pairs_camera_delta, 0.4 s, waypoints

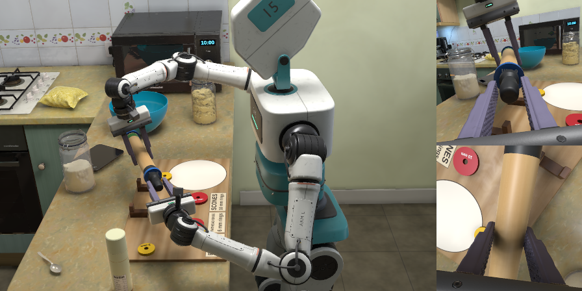R -246 40 1894, 22 82 52, -91 37 -20, 43. L -181 116 1738, -36 -42 83, 93 -22 28, 37. Base. Camera 1074, -4 -88 -47

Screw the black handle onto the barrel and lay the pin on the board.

R: position x=+0 y=-1 z=-1 grip=-10 | L: position x=+1 y=-1 z=+0 rotation rx=+19.8 ry=+23.3 rz=-45.8 | base forward=+0 left=+0 turn_left=+0.0
